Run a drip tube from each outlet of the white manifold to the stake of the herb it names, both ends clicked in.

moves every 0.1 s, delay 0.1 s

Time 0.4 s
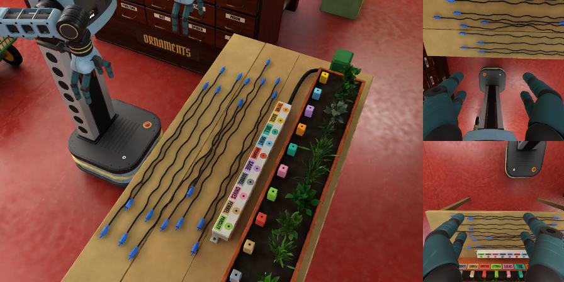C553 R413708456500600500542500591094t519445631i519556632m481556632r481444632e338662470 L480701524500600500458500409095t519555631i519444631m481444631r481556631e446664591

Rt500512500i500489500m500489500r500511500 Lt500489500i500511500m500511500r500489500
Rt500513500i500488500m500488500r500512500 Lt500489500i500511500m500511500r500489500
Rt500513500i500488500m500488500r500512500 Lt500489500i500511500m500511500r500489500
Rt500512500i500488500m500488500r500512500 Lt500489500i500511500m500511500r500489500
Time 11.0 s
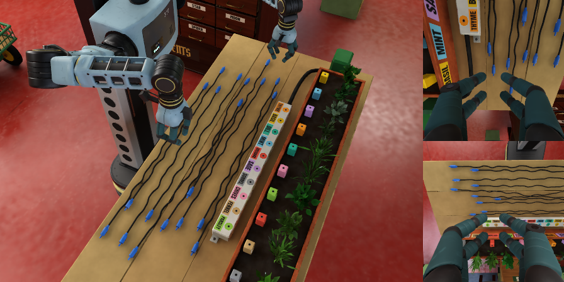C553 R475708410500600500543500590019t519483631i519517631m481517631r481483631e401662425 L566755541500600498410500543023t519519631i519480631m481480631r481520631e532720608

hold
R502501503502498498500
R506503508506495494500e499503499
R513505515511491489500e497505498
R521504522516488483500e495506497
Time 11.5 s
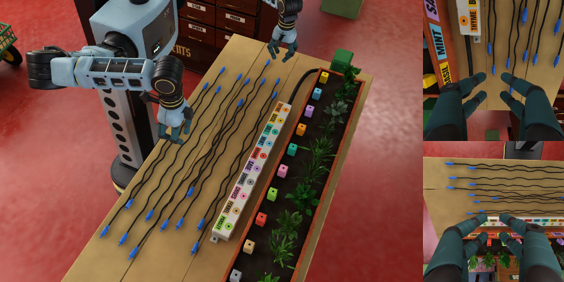C553 R477708411504600504540495591019t519483631i519517631m481517631r481483631e401663425 L566755541500600498410500543023t519519631i519480631m481480631r481520631e532720608

R529501528520485475500e493510495
R537496532523484467500e491513494
R544487534525485459500e489516493 L499500500
R550474530525489451500e488519492
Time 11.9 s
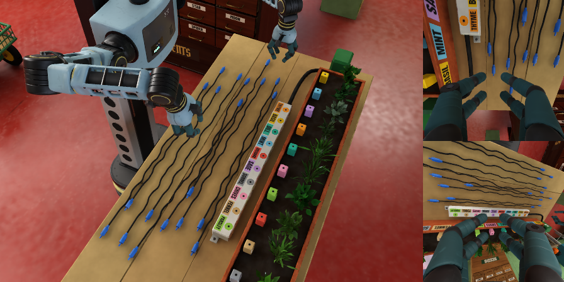C553 R488709421529591530517464592019t519483631i519517631m481517631r481483631e398666423 L566755541500600498410500543023t519519631i519480631m481480631r481520631e532720608

R553462519524496445500e488522491
R553452501522506441500e488525491
R549449478520518442500e488529490
R542455451517531448500e488531490
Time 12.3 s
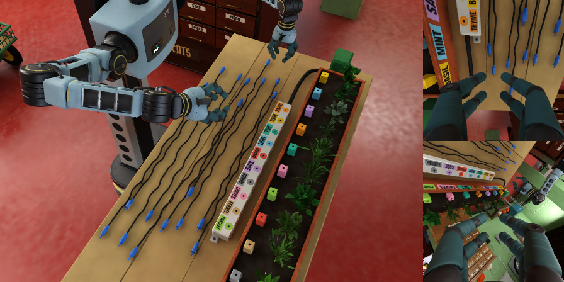C553 R505697428567553552485441579019t519483631i519517631m481518631r481483631e395672421 L566755541500600498410501543023t519519631i519480631m481480631r481520631e532720608

R532474428515543460500e491533489
R520506412514551477500e493536489
R508545410515553497500e497537489
R497586423516548517500e498536490
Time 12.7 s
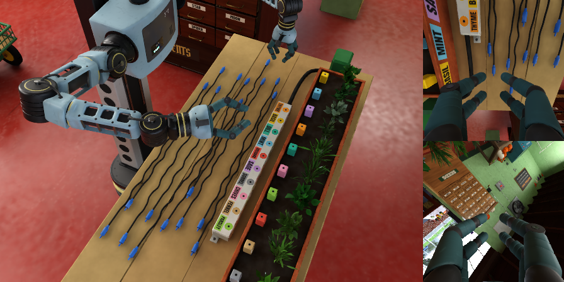C553 R519687402599500513491433574019t519482631i519517631m481518631r481483631e391682417 L566755541500600498410501543023t519519631i519480631m481480631r481520631e532720608

R488613448527540533500e504538489
R484617475557534536500e509542488
R486601503589534528500e517547487
R490578533609538522500e525549487
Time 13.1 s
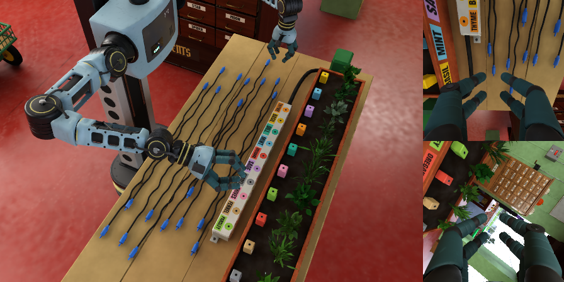C553 R516723383589537475544416531019t519482631i519517631m481518631r481482631e392694414 L566755541500600498410501543023t519519631i519480631m481480631r481520631e532720608

R493557555604535524500e530546488
R489543553575523530500e535539490
R481536529535506535500e537530492
R472533502505493537500 L499499501500500501500
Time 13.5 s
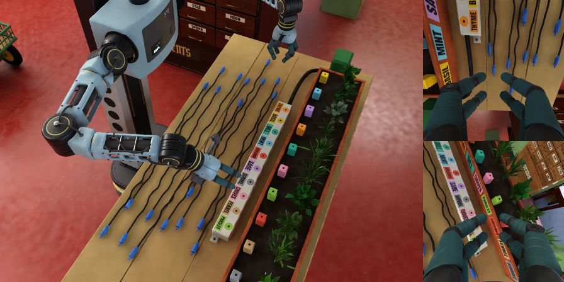C553 R512744398566575509558457430019t519482631i519517631m481518631r481482631e400709410 L566755541500600498410501543023t519519631i519480631m481480631r481520631e532720608

R468528485490486535500
R468521480487485533500
R470513481488486530500
R473506484489488527500
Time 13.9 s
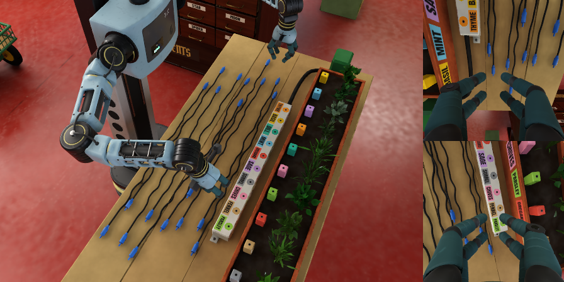C553 R502754394530595510580481443019t519482631i519517631m481518631r481482631e411715409 L566755541499600498410500543023t519519631i519480631m481480631r481520631e532720608

R477501487491490522500
R482498490494493517500
R488497493496496512500
R493498496497498507500
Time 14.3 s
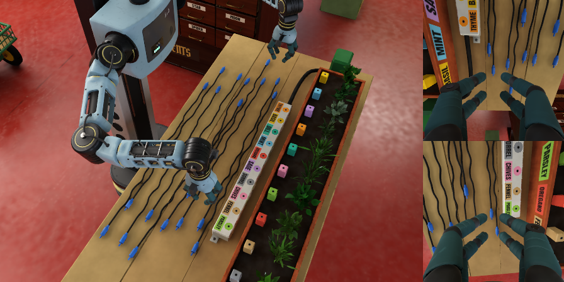C553 R494755390505600504588497453019t519482631i519518631m481518631r481482631e418716408 L566755541499600498410500543023t519519631i519480631m481480631r481520631e532720608

hold
hold
hold
hold
hold
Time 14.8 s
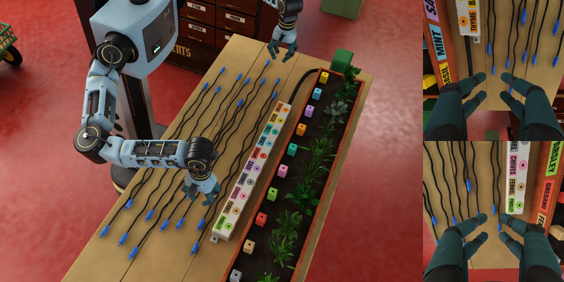C553 R493755389501600502589500454019t519482631i519518631m481518631r481482631e420716408 L566755541499600498410500543023t519519631i519480631m481480631r481520631e532720608

hold
hold
R499499500
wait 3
R499516502500499500500 L500517502
R499533502 L500534502
R500546502500498500500 L500547502
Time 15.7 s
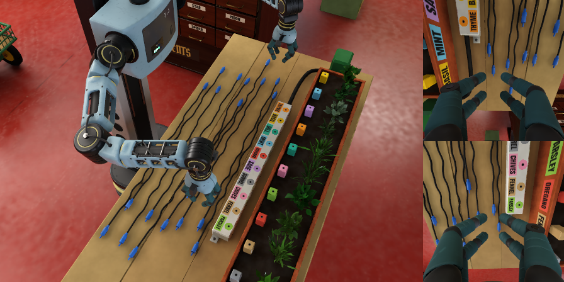C553 R493755389501600501589500454019t519482631i519518631m481518631r481482631e420717408 L566755541499600498410500543023t519519631i519480631m481480631r481520631e532720608

R500549502500498500500e497509502 L500549502500500499500
R499550502500498500500 L500550502
R498550502500498500500 L499550502
R499549502500498499500 L499550502
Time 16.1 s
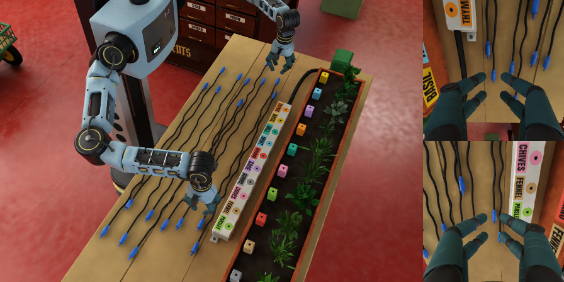C553 R493773389500600502590501456019t519482631i519518631m481518631r481482631e419720409 L566773542499600499410500543023t519519631i519480631m481480631r481520631e530726609

R499548502500498499500 L499548502
R499538502 L500539502
R499527502 L499528501
R498515502 L499516501
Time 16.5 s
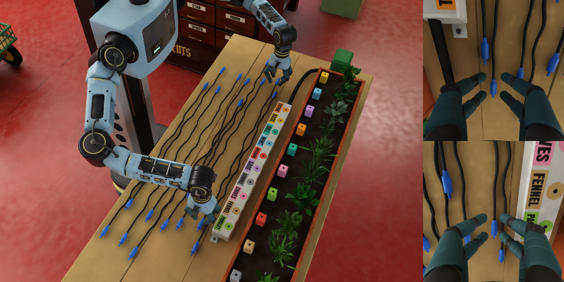C553 R493789389500600502591501458019t519482631i519518631m481518631r481482631e419725410 L566789542499600499410500543023t519519631i519480631m481480631r481520631e528731609

R496508502 L499508501
R496505502 L500505501e501498499
R497506502 L500506501500501500500
R499506501 L500506501
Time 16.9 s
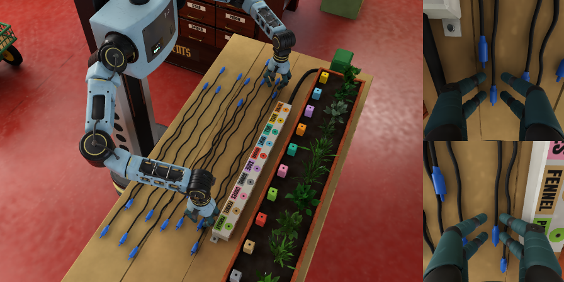C553 R492794390501600502591500458019t519482631i519518631m481518631r481482631e419726411 L566794542499600499410500543023t519519631i519480631m481480631r481520631e528732609

R499507501 L499505500
R499507501 L499505500
hold
L500505500m500501500
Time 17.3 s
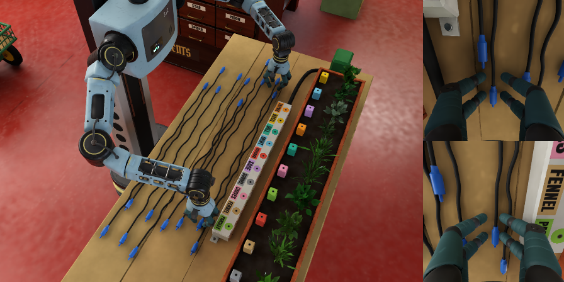C553 R492794390502600501591499458019t519482631i519518631m481518630r481482631e419726411 L566795542500600499410500543023t519519631i519480631m481480631r481519631e528732608

Rm500500502 Lr500500501
hold
Lm500501501
Rm500500502
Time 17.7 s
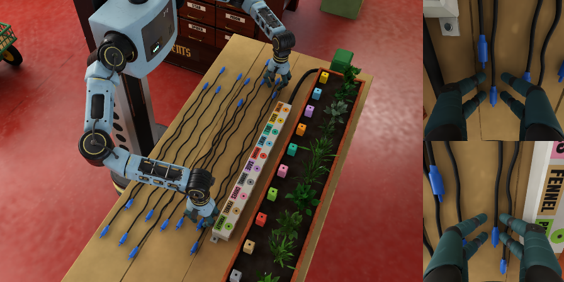C553 R492794390502600500591498458019t519482631i519518631m481517630r481482631e419726411 L566795542500600499410500543023t519519631i519480631m481480631r481520631e528732608

hold
Rt500505500i500495500m500496501r500505500 Lt500495500i500505500m500505500r500496500
hold
Rt500505500m500501500r500505500 Lt500495500m500505500r500495500
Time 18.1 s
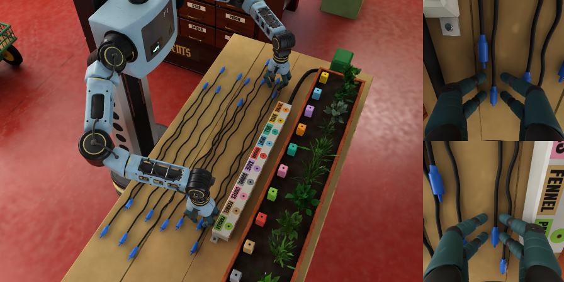C553 R492794390502600500591498458015t519485631i519516631m481517631r481484631e419726411 L567794542500600499410500543019t519517631i519482631m481481631r481520631e528732608

Rt500505500i500495500r500505500 Lt500495500i500505500m500505500
Rt500504500i500495500 Lt500495500i500505500m500506500
Rt500505500i500495500r500504500 Lt500495500i500505500m500501500r500499500
Rt500505500i500495500 Lt500495500i500505500r500501500
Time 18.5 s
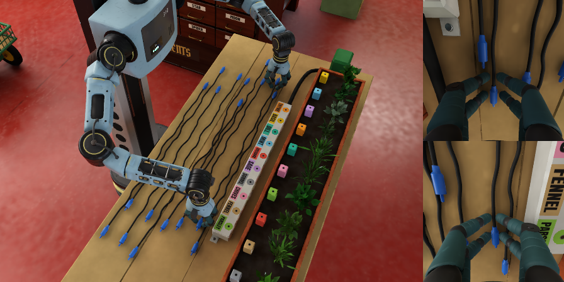C553 R491794390501600501591500458005t519490631i519511631m481517631r481489631e419726411 L567794542500600499410501543009t519512631i519487631m481483631r481518631e528732608

Rt500505500i500495500r500504501 Lt500495500i500505500
Rt500506500i500494500r500499501 Lt500495500i500505500
Rt500505499i500498499m500501500 Lt500494500i500506500
Rt500507497i500490496m500492498r500508497 Lt500496498i500505498m500504499r500496499
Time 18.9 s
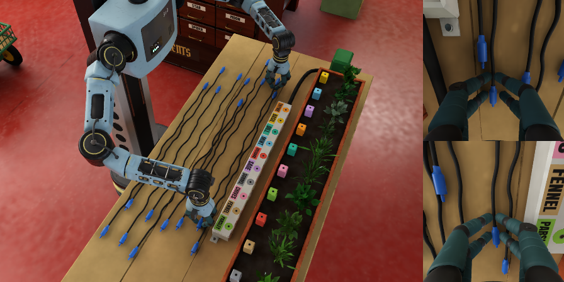C553 R491794390501600502591500458002t519492633i519510633m481518631r481490632e419726411 L566794542500600498410501544002t518508632i519490632m481483631r481518631e528732608

Rt500512494i500482492m500485495r500516493 Lt500491496i500514494m500513496r500488497
Rt500516492i500476488m500480492r500521490 Lt500486493i500521489m500519492r500481493
Rt500516492 Lt500484493i500523489m500518492r500482493
R501504500 L499504500
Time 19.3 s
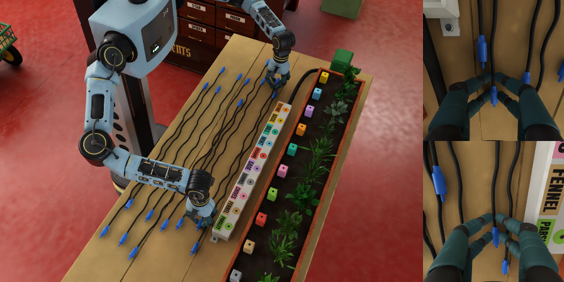C553 R491794390501600502591500458002t519492632i519510632m481516630r481492631e419726411 L566794542500600498410500544002t518508632i519490632m481489630r481513630e528732608

R501501501 L499501500r500484493
R501493502 L499493499
R502482504 L498482497
R502473505 L497473496i500523488
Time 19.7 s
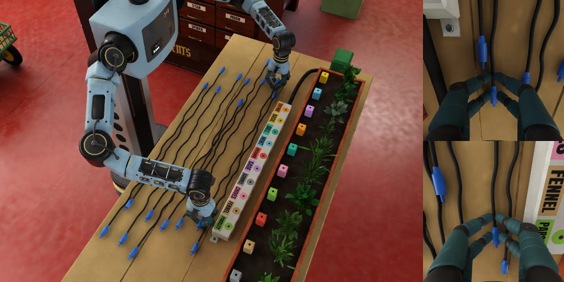C553 R492794390501600502591500458002t519492632i519510632m481516630r481492631e419726411 L567794542499600499410500544002t518508632i519490632m481489630r481513630e528732608

R501471506 L495472497t500484492
R500478505 L496479498
L498489498
R500496501
